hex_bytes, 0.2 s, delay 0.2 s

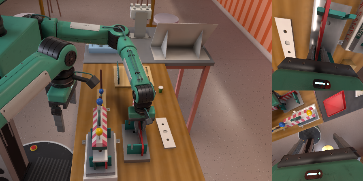R -172 532 523, 0 100 0, -8 0 -100, 110. L 72 833 741, 0 100 1, -100 0 -9, 21. Base. Camera 890, 4 63 77, 100 -7 0

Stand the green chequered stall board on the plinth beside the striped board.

8018048018008008000007BD8136ED800800800CE2800800800
